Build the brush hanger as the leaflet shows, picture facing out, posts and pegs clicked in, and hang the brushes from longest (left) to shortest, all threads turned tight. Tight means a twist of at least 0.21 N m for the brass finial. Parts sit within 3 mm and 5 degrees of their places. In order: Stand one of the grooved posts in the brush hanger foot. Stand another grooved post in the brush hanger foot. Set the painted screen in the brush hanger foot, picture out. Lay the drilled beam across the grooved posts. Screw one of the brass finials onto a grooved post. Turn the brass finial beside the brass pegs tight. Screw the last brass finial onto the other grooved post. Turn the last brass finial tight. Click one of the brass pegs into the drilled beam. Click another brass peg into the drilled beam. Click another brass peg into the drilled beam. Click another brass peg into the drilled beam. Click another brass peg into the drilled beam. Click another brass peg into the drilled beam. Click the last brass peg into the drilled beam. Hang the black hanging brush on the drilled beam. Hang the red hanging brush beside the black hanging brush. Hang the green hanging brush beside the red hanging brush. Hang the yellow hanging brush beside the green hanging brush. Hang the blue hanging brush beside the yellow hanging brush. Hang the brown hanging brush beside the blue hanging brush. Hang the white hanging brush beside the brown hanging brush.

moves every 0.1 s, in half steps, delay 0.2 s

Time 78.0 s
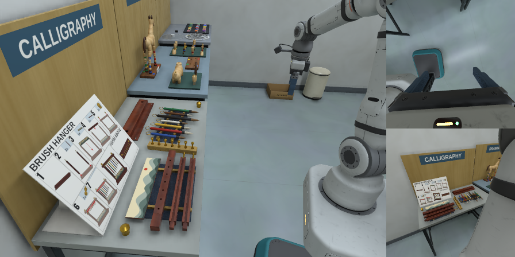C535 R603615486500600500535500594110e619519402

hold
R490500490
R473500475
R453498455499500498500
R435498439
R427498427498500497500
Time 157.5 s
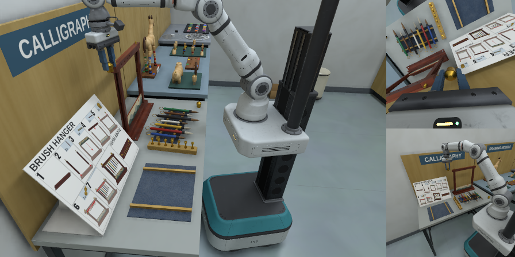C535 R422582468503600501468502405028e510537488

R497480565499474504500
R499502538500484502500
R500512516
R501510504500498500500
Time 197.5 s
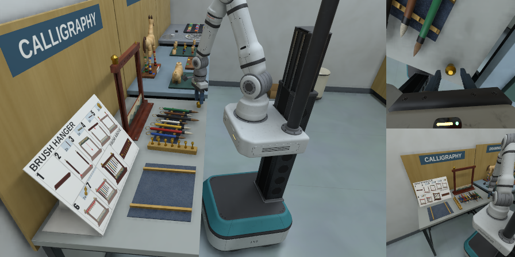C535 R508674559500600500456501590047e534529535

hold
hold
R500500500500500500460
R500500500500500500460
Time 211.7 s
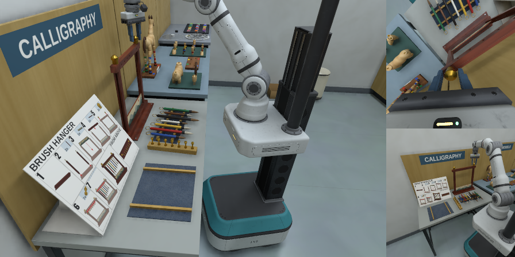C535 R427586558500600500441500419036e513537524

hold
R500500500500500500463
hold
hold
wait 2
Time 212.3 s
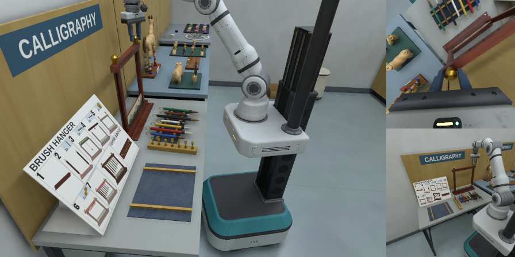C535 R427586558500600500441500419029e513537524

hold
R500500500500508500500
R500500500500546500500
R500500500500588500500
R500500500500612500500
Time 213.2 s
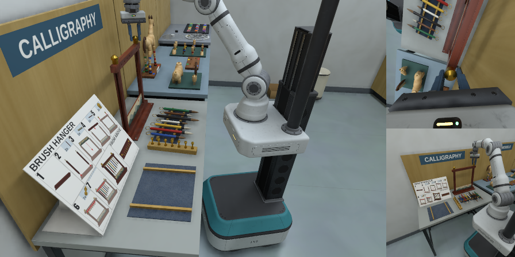C535 R427586558500600500401500487028e513537524

R500498500500618500500
R500498500500620500500
R500498500500620500500
R500498500500620500500
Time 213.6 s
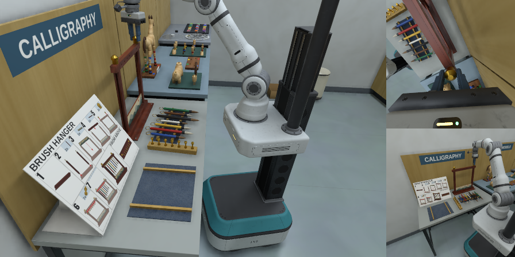C535 R427586558500600500430500571028e513537524

R500498500500618500500
R500498500500618502500
R500498500500620502500
R500498500500620500500
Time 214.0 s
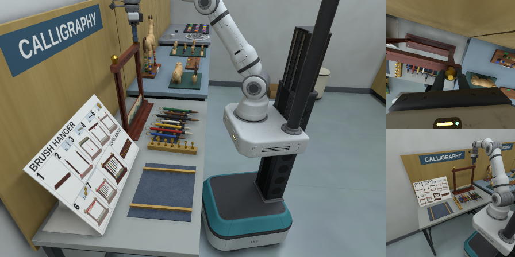C535 R427586558500600500494500600028e513537524

R500498500498620500500
R500498500498618500500
R500498500500618500500
R500498500500620500500
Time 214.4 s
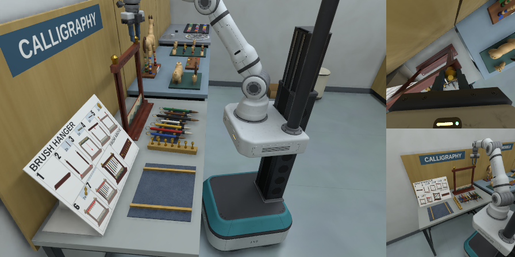C535 R427587558500600500569500572028e513537524

R500498500500620502500
R500498500500620502500
R500498502500618500500
R500498502500618500500
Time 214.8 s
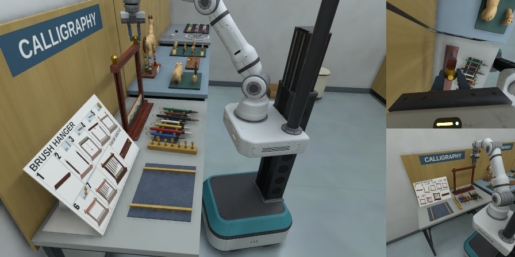C535 R427587558500600500600500498028e513537524

R500498500500620502500
R502498500500620502500
R500498500500620500500
R500498502500620500500
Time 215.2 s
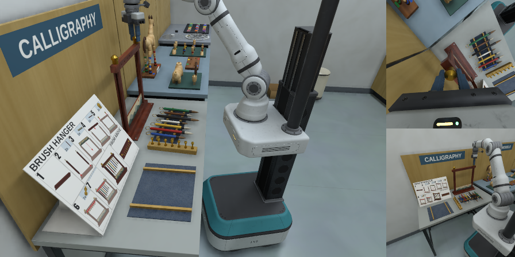C535 R427587558500600500559500419028e513537524

R500498500500612500500
R502498500500574500500
hold
hold
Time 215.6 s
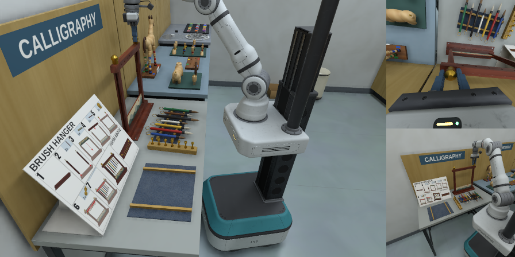C535 R427587558500600500495500400028e513537524

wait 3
R502496500
hold
hold
R502494500500500500510
R502494500500500500508
R502496500
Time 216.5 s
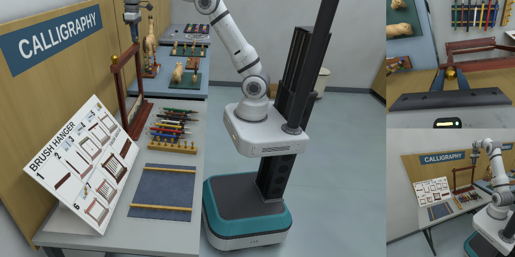C535 R427587558500600500489500401030e513537524

hold
R500502500500476500500
R500500500500432500500
R500500500500396500500
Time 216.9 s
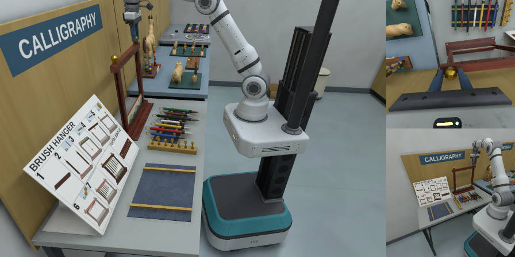C535 R427586558500600500494500400036e514537524

R500500500500382500500
R500500500500382500500
R502498500500382500500
R500500500500382500500
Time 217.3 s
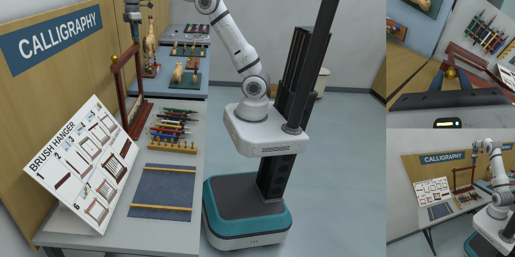C535 R427586558500600500564500423036e514537524

R500500500500380500500
R500500500500380500500
R500498500500380500500
R500498500500382500500
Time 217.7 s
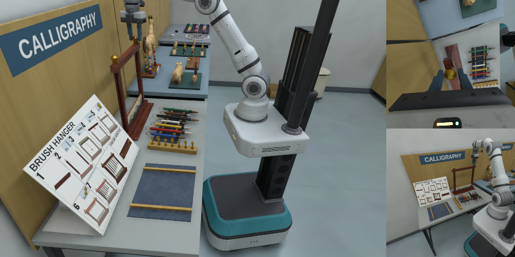C535 R427586558500600500600500505036e514537524

R500500500500382500500
R502500500500380500500
R502500500500380500500
R500500500500382500500
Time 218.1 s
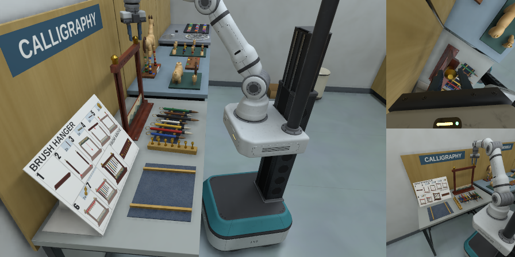C535 R427586558500600500572500570036e513537524

R500500500500382500500
R500500500500380500500
R502498500500380502500
R500498500500382502500
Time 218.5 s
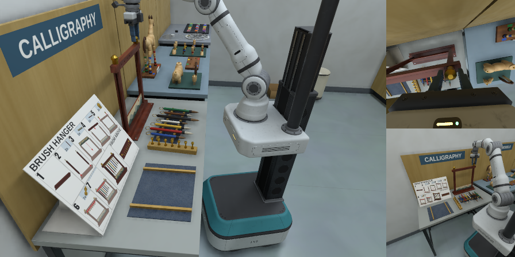C535 R427586557500600500498500600036e513537524

R500500502502382500500
R500500500502380500500
R500500500500380500500
R500498500500382500500
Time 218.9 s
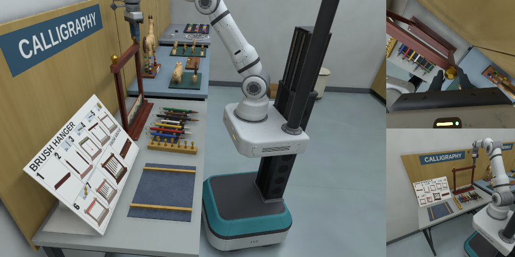C535 R427586558500600500419500558036e514537524

R500500502500382500500
R500500500500380500500
R502500500500380500500
R500500500500382502500
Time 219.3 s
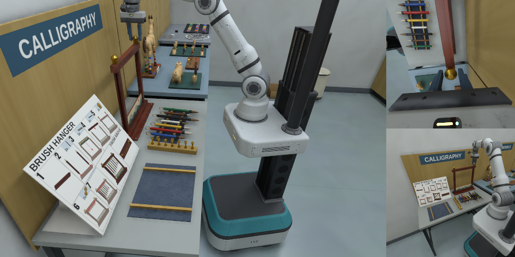C535 R427586558500600500400500491036e513537524

R500500500500382502500
R500498500500406500500
R500498500502448500500
hold
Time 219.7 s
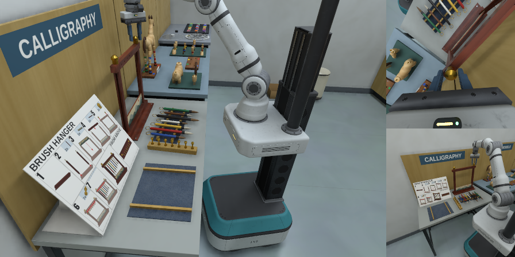C535 R427586558500600500439500421036e513537524

hold
hold
hold
hold
R500500500
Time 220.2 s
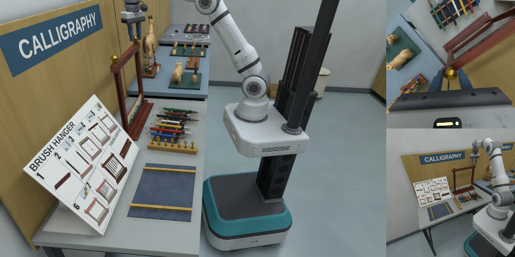C535 R427586558500600501441500419036e514537524

R500502500
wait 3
R500500500500500500463
hold
hold
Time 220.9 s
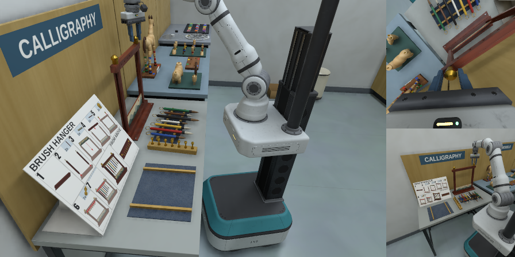C535 R427586558500600501441500419036e514537524

hold
hold
hold
R500498500500524500500
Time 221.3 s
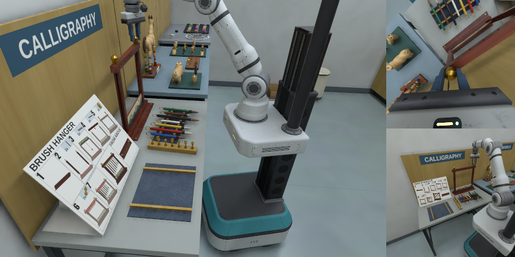C535 R427586558500600501441500419028e513537524

R500498500498568500500
R500498500498604500500
R500498502500618500500
R500498502500618500500
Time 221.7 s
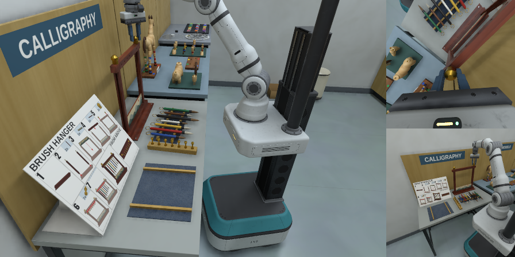C535 R427586558500600500410500457028e513537524

R500498500500618500500
R500498500500620500500
R500498500500620502500
R500498502500620502500
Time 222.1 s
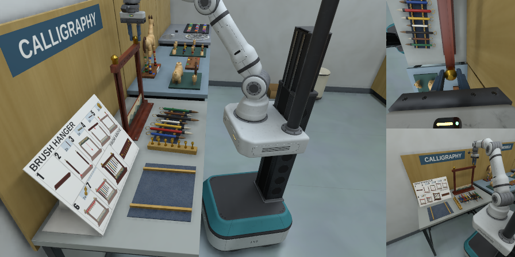C535 R427586558500600500404500527028e513537524

R500498502500618500500
R500498502500620500500
R502498500500620502500
R502498500500620502500
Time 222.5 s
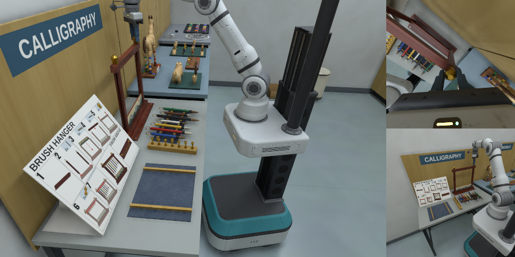C535 R427587558500600500455500589028e513537524

R500498500500618500500
R500498502500618500500
R500498500500620500500
R502498500500620500500
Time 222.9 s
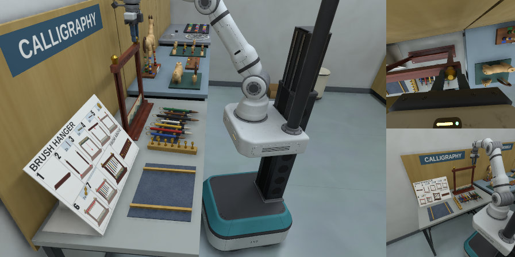C535 R427587558500600500534500594028e513537524

R500498500500620500500
R500498500500618500500
R500498500500618500500
R502498500500618500500
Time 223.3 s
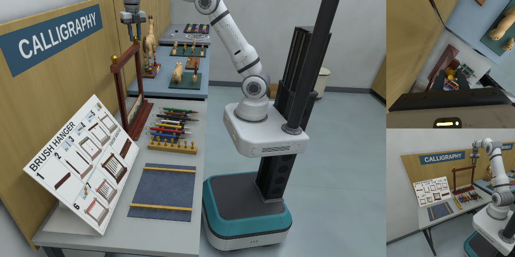C535 R427587558500600500596500529028e513537524

R500498500498620500500
R500496500498620500500
R500496500500620500500
R502496500500620500500
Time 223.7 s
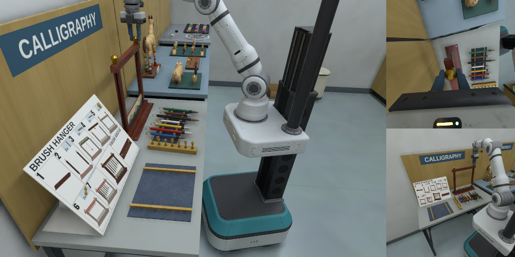C535 R427587558500600500586500449028e513537524

R500496500500620500500
R500496500500618500500
R500496500500618500500
R500496500500594500500
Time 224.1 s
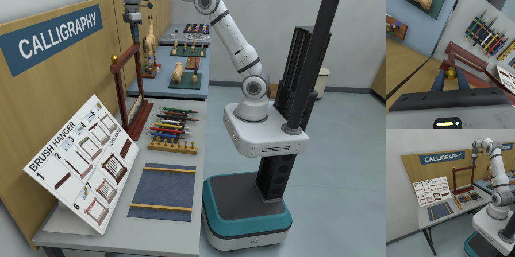C535 R427587558500600500531500405028e513537524

R500496500500552500500
hold
hold
hold
